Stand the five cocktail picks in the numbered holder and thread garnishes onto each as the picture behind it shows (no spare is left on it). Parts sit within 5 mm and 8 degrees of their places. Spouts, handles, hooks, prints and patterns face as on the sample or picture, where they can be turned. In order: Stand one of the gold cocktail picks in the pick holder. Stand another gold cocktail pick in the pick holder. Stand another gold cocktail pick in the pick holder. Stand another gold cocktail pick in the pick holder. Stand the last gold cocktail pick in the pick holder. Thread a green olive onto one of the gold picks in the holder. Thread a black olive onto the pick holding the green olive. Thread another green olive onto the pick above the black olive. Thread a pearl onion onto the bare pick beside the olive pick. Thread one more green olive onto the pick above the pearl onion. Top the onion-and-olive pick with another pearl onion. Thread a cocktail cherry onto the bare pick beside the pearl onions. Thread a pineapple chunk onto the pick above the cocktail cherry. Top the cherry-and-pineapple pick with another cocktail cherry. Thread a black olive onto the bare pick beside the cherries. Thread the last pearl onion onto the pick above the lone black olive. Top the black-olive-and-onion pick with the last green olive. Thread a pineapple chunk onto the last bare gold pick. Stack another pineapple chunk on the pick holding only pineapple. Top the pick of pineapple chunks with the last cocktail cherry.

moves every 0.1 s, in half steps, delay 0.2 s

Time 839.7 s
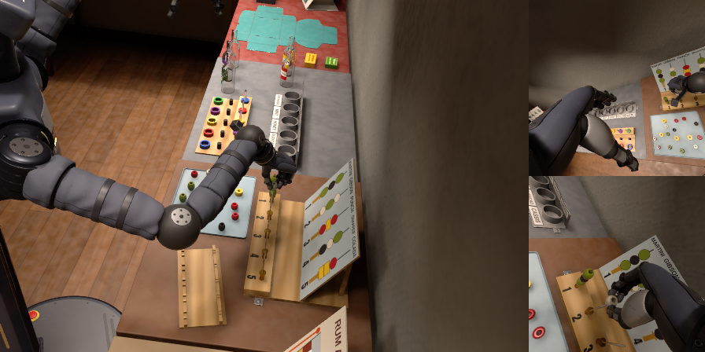C540 R530735530500600500585500553011t514532624i524559626m506556625r490542556l478542551e473695445 L471628559500600500406500467096t515512623i521394624m504394625r487393622l472396602e399614606

R500540500
R498554499
R500564500
R501566498
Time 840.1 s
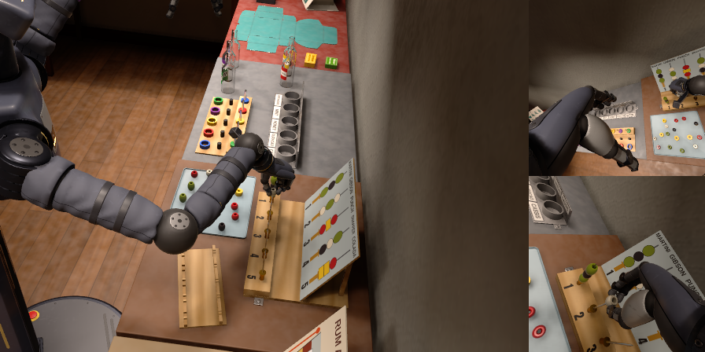C540 R530740530501600500585499553011t514532624i524559626m506556625r490542556l478542551e472698445 L471628559500600500406500467096t515512623i521394624m504394625r487393622l472396602e399614606

R501564498
R501560498
R498552499i498487495
R500540500
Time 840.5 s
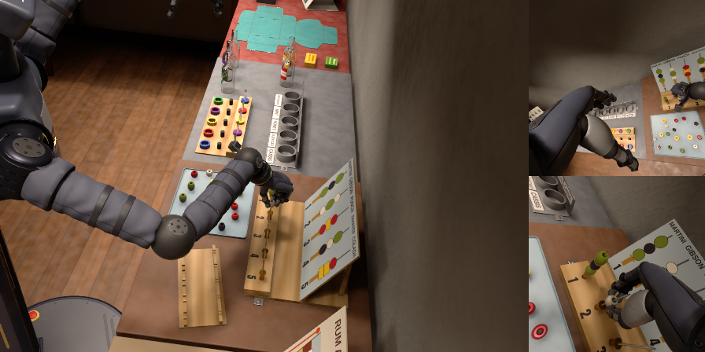C540 R530752530500600501585499553011t514532624i524559626m506556625r490542556l478542551e471703445 L471628559500600500406500467096t515512623i521394624m504394625r487393622l472396602e399614606

R500526500
R501514498
hold
hold
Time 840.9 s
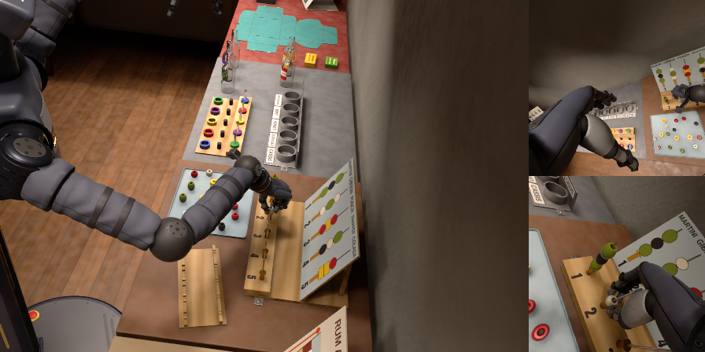C540 R530758530501600501585499553011t514531624i525558625m506556625r490542556l478542551e470706446 L471628559500600500406500467096t515512623i521394624m504394625r487393622l472396602e399614606

R501508498t503515496i497491497m500495498
R501506498t501505499i499497499m500498499
Rt500499500i500501500m500501500
R501506498t500498500i501502500m500502500
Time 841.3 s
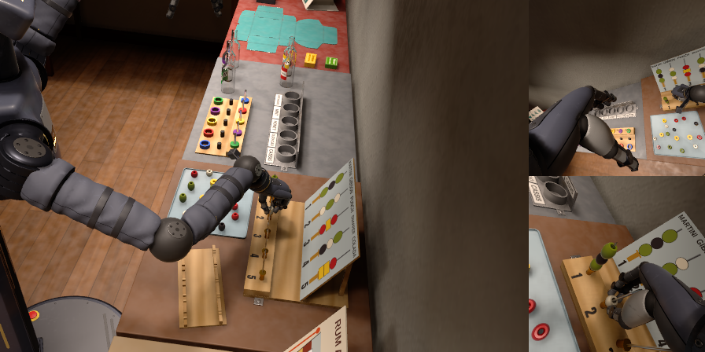C540 R530757530501600500585499553011t514531624i524559625m506556625r490542556l478542551e470706446 L471628559500600500406500467096t515512623i521394624m504394625r487393622l472396602e399614606

Rt500497500i500503500m500503500
Rt500496500i500504500m500504500
Rt501492500i500510500m500512500r500500503l501498502
Rt501495500i499509500r500499504l501498503
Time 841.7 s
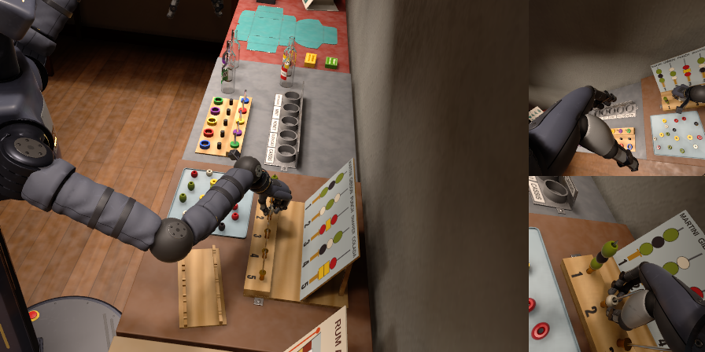C540 R530758529500600500585500553016t514528624i525561625m506558625r490542556l478542551e470706446 L471628559500600500406500467096t515512623i521394624m504394625r487393622l472396602e399614606

R500496500t501498500i499506500r500498507l500498506
R500478500r500499504l500499505e507484498
R500456500r499500504
R500430500r500500502l500500502
